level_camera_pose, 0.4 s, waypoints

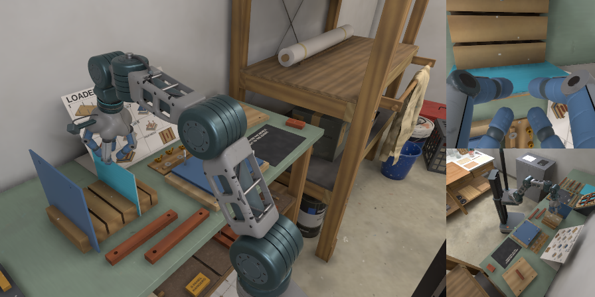R -300 471 705, -23 96 18, -9 -21 97, 30, tips 0 -25 158, 25 0 158, 0 24 158, -25 0 157. Base. Camera 666, 1 54 84, 100 -2 0
R425618426477596518491479597030t500500500i500500500m500500500r500500500 B500500500

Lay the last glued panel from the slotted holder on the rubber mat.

R424627428477596518491479597020t500505500i495500500m500495500r505500500
